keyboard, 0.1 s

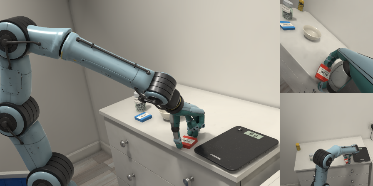R 75 527 940, 0 100 0, 64 0 77, 64, tips 18 15 148, 28 97 149, 7 96 149, -12 48 79, -25 46 71. Camera 552, -5 34 94, 99 16 0

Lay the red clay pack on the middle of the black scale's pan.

> x5 thumb 0 1 0 index -1 -2 0 middle 0 -2 0
